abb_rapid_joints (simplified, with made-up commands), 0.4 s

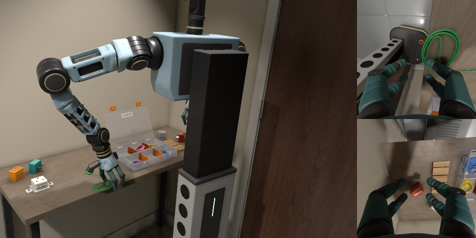R joints -7 -1 11 115 0 -108 -106, 360 -290 896, 0 0 -100, -10 99 0, 40, tips 19 -28 131, 19 28 131, -19 28 131, -19 -28 131. L joints 45 75 -121 115 47 -26 -111, 151 268 785, -11 -28 -95, 98 15 -16, 37, tips 18 27 132, 19 -26 131, -19 -26 131, -19 26 131. Torso joints 836. Base. Camera -864 750 1465, 75 -58 -33, -59 -80 8
T_ROB_R: MoveAbsJ [-6.7,-1.0,10.6,114.9,0.4,-108.2,-106.3], v10, fine, tool0;
T_ROB_R: g_MoveTo 39.7;
T_ROB_R: Set_thumb [18.6,-27.9,131.4];
T_ROB_R: Set_index [18.6,28.0,131.1];
T_ROB_R: Set_middle [-18.6,27.9,131.1];
T_ROB_R: Set_ring [-18.6,-27.6,131.3];
T_ROB_L: MoveAbsJ [45.5,75.0,-120.8,115.4,47.3,-26.1,-111.2], v10, fine, tool0;
T_ROB_L: g_MoveTo 36.8;
T_ROB_L: Set_thumb [18.3,26.5,131.7];
T_ROB_L: Set_index [18.6,-26.5,130.9];
T_ROB_L: Set_middle [-18.6,-26.2,131.3];
T_ROB_L: Set_ring [-18.6,26.4,131.5];
Set_torso [836.3];
Set_base [0.0,0.0,0.0];

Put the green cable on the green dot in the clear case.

T_ROB_R: MoveAbsJ [-6.6,-1.0,10.6,114.9,0.4,-108.2,-106.3], v10, fine, tool0;
T_ROB_R: g_MoveTo 39.9;
T_ROB_R: Set_thumb [18.6,-28.1,131.4];
T_ROB_R: Set_index [18.6,28.0,131.5];
T_ROB_R: Set_middle [-18.6,27.7,131.5];
T_ROB_R: Set_ring [-18.6,-28.0,131.4];
T_ROB_L: MoveAbsJ [44.1,75.0,-121.0,115.8,45.7,-25.8,-109.8], v40, fine, tool0;
T_ROB_L: g_MoveTo 36.0;
T_ROB_L: Set_thumb [19.3,25.5,130.7];
T_ROB_L: Set_index [18.6,-26.9,130.9];
T_ROB_L: Set_ring [-18.6,26.5,131.4];
Set_base [-0.1,0.0,0.0];
